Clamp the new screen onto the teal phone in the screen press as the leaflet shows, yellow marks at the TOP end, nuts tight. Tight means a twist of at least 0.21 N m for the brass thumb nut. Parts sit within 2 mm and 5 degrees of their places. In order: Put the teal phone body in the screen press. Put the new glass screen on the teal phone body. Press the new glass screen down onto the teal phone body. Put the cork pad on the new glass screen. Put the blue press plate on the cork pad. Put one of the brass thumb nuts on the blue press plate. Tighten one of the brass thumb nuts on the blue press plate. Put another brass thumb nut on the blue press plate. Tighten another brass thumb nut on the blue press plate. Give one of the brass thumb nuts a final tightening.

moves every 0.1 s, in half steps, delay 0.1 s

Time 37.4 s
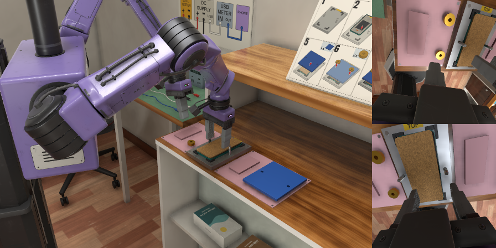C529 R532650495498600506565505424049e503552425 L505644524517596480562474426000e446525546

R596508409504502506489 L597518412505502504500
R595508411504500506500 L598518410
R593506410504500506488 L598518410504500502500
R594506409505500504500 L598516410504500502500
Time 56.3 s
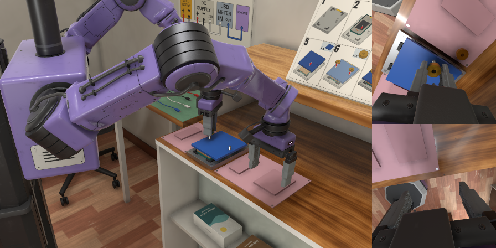C529 R555640439500600501564501423094e503545386 L522652518500600500545500589026e466535512

L500516500
L500516500
hold
L500506500501508498500
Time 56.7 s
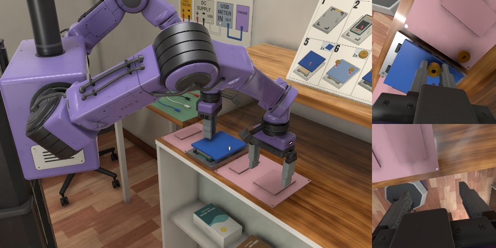C529 R555640439500600501564501423094e503545386 L522655517500600500545500589026e467537512

L500502500501546498500
L500502500500590500500
L500502500500620500500
L500502500500632500500e500500559
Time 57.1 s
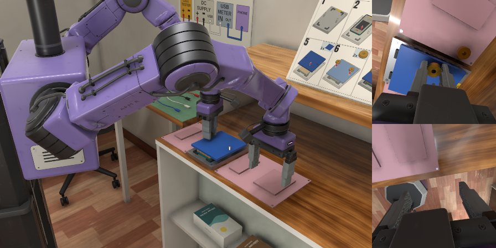C529 R555640439500600501564501423094e503545386 L522655518500600500578500563026e467536516

L500502500500634500500
L500502500500636500500
L500502500500636500500
L498502499499634502500e497514569
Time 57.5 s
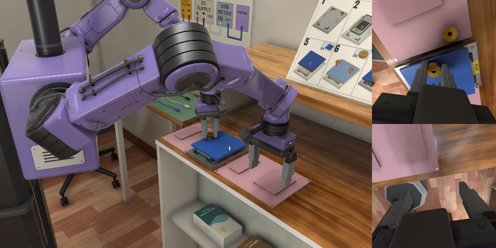C529 R555640439500600501564501423094e503545386 L522655518500600501600500496026e467537526

L498502499499634502500
L498502499497634501500
L498502499499636502500
L498502499499636502500
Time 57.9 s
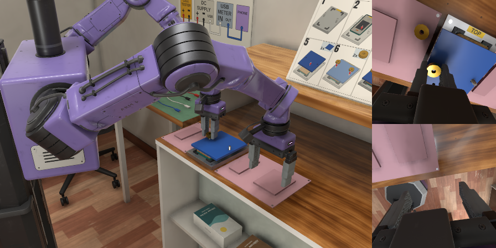C529 R555640439500600501564501423094e503545386 L522655518500600500557500418026e467540538

L498502499499636502500e496534566
L498502499499634502500
L498502499500634500500
L498502499500634500500e495540555
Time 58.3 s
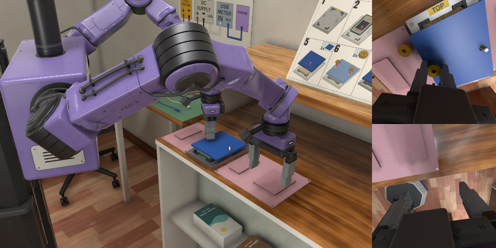C529 R555640439500600501564501423094e503545386 L522655517500600500489500401026e466546548

L498502499500634500500
L498502499500634500500
L497502501500636500500e494542543
L497502501500636500500
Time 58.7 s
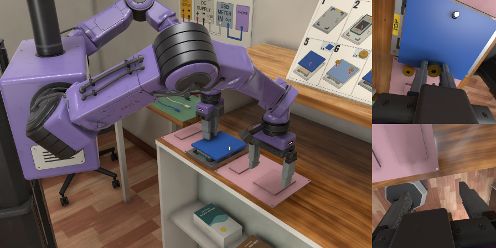C529 R555640439500600501564501423094e503545386 L522655517500600500414500449026e465552557

L497502501500636500500e493546539
L499502502500634500500
L499502502500634500500e496544529
L499502502500634500500
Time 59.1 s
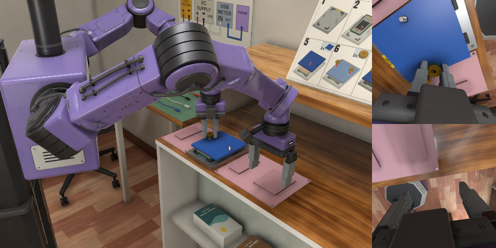C529 R555640439500600501564501423094e503545386 L522655517500600500404500528026e464560563

L500502500500634500500e493540525
L500502500500634500500
L500502500500634500500
L500502500500628500500e494536517
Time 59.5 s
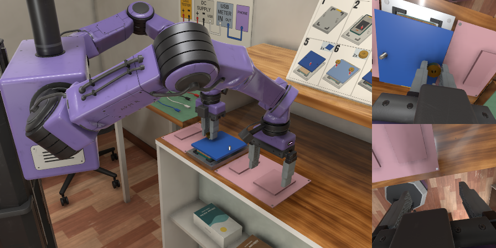C529 R555640439500600501564501423094e503545386 L522655517500600500446500584026e463566566

L499502502500590500500
hold
hold
hold
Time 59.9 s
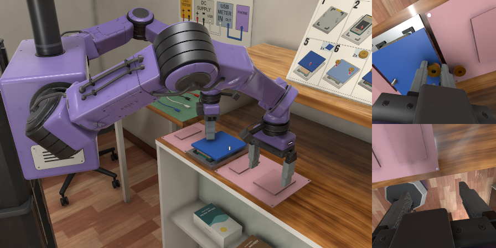C529 R555640439500600501564501423094e503545386 L522655517500600500493500600026e463569568

hold
L500502500500454500510
L500502500500408500509
L500500500500372500500e505468485
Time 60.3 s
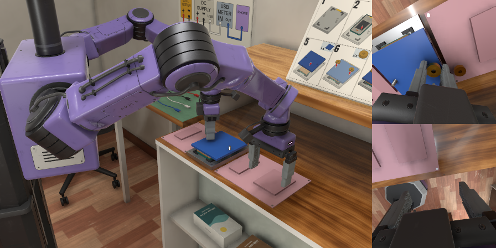C529 R555640439500600501564501423094e503545386 L522656518500600500480500598035e463567567

L500498500500364500500
L498498499500364500500e506468481
L500500500500364500500
L500500500500364500500
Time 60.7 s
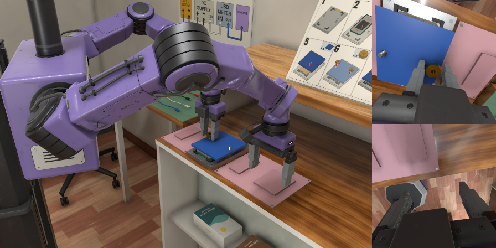C529 R555640439500600501564501423094e503545386 L522656518500600500410500543035e464561564

L500500500500362500500e507462470
L500498500500362500500
L498498499499362502500e506464468
L500498500499364502500
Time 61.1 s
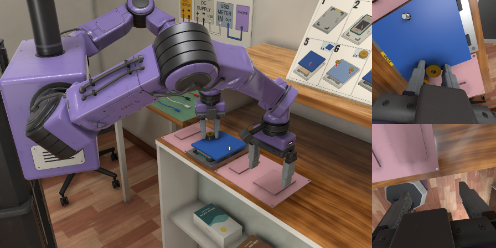C529 R555640439500600501564501423094e503545386 L522656518500600500404500471035e465554558

L500500500500364500500e507462459
L500500500502364501500
L500500500500364500500
L500498500500364500500e506464448
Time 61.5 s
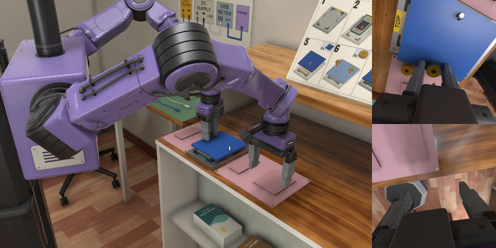C529 R555640439500600501564501423094e503545386 L522656517500600500457500410035e466547550

L500498500500364500500
L500498500500364500500
L500500500500364500500e507472442
L500500500500364500500
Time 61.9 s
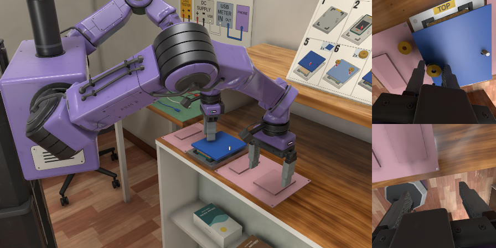C529 R555640439500600501564501423094e503545386 L522656517500600500547500412035e467541540

L500500500500364500500
L500500500500364500500
L500498500500378500500e502486448
L500500500500456500500
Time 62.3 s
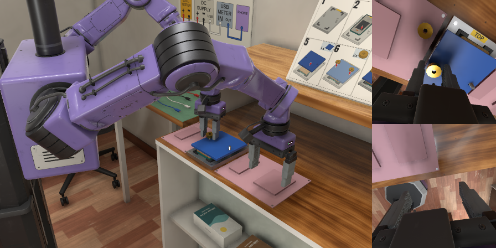C529 R555640439500600501564501423094e503545386 L522656517500600500594500466035e467538529

L500500500500544500465
L499502502500610500500
L499500502500634500500e495520564
L499500502500638500500
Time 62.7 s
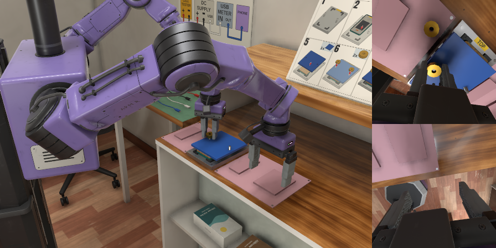C529 R555640439500600501564501423094e503545386 L522656517500600500577500437026e467539535

L501500503500638500500
L501500503498636499500
L502500501500636500500e495536564
L502500501500636500500
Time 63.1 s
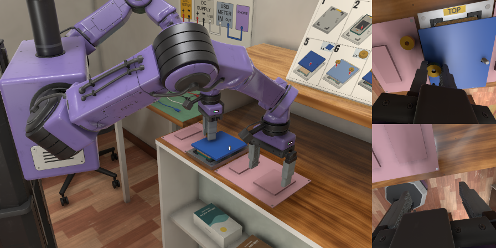C529 R555640439500600501564501423094e503545386 L522656517500600500515500401026e466544546

L500500500500636500500
L500500500500636500500
L500500500500638500500e493544550
L501500498499638502500
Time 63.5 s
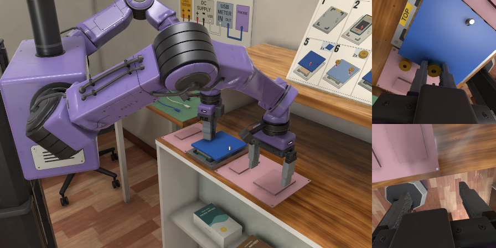C529 R555640439500600501564501423094e503545386 L522656518500600500437500423026e465551555

L501500498499636502500
L501500498500636500500e494544537
L499500497499636502500
L499500497499638502500
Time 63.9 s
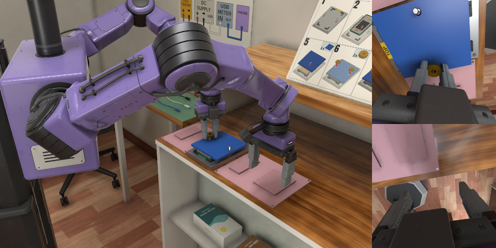C529 R555640439500600501564501423094e503545386 L522656518500600501400500506026e464559562

L499500497499638502500e493538525
L498500499499638502500
L498500499499636502500e492538523
L498500499499636502500
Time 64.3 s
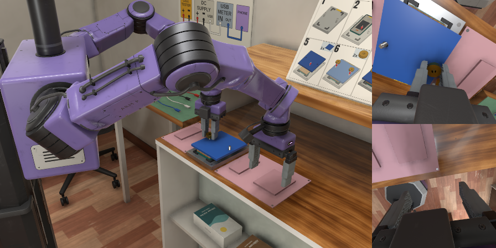C529 R555640439500600501564501423094e503545386 L522656518500600500438500578026e463565566

L498500499500636500500e494538517
L498500499500636500500
L498500499500638500500
L498500499500638500500e494532513
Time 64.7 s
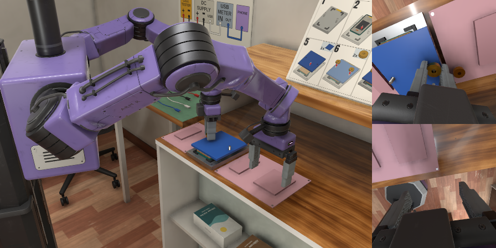C529 R555640439500600501564501423094e503545386 L522656517500600500516500599026e463571569

L497500501500630500500
L497500501500590500500
L497500501500546500500
hold
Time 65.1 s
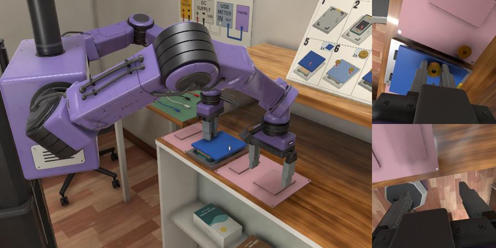C529 R555640439500600501564501423094e503545386 L522656517500600500569500572026e462575570

hold
hold
L497500501500452500510e501494498
L497500501500406500509
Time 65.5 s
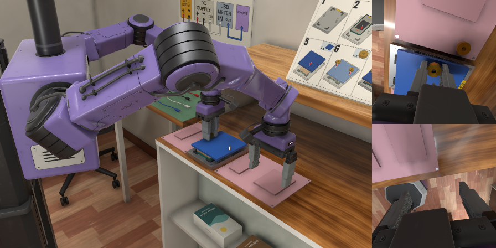C529 R555640439500600501564501423094e503545386 L522656517500600500569500572026e462575570

L497500501500370500500e504474491
L500498500500364500500
L500500500500362500500e506470487
L500498500500364500500
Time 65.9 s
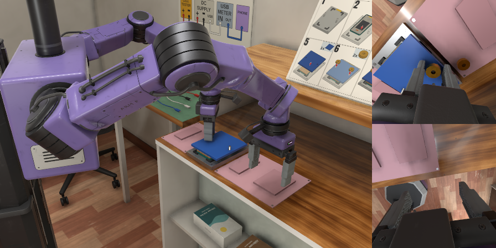C529 R555640439500600501564501423094e503545386 L522656518500600500492500600035e463570568

L500500500500364500500
L500498500500364500500e506466483
L500500500500362500500
L500500500499362502500
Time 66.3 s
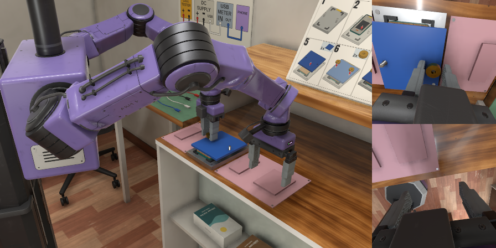C529 R555640439500600501564501423094e503545386 L522656518500600500421500561035e463564565

L500500500499364502500e507464475
L500498500500364500500
L500498500502364501500e506462472
L498498499502362501500
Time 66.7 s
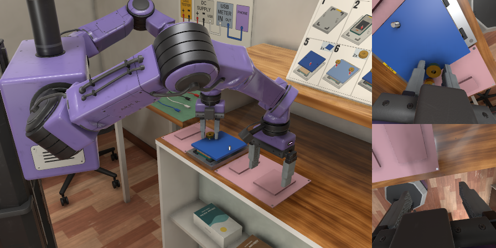C529 R555640439500600500564501423094e503545386 L522656517500600500400500492035e465557560

L500498500500362500500
L500500500500364500500e504460462
L500498500500364500500
L500500500500364500500
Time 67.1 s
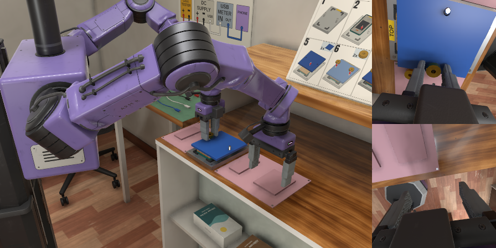C529 R555640439500600501564501423094e503545386 L522656517500600500439500421035e466550553

L500498500500364500500e504462451
L500498500500364500500
L499498502500364500500
L499500502500362500500e504470443
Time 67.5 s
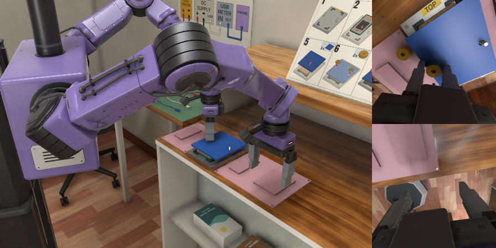C529 R555640439500600501564501423094e503545386 L522656517500600500528500404035e467543544

L500500500500362500500
L500500500500378500500
L500498500500456500500
L500498500500546500465e497508525
